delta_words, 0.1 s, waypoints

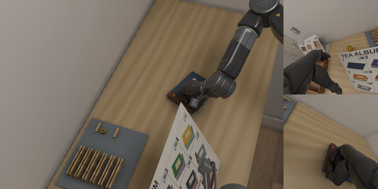R 149 1095 837, 0 100 0, -65 0 76, 5, tips 17 32 106, 18 61 107, 6 43 73, -10 40 65, -21 39 59. L 31 798 240, 0 100 0, 99 0 13, 96, tips 15 12 123, 21 -106 124, 4 -106 125, -13 -107 122, -28 -104 102. Base. Camera 1116, -2 78 63, 100 2 0

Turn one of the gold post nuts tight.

R right 1 cw 8 close 5t501507497i501493496m501500498r500500499l500500499 L right 0 tipaway 0 B500500500
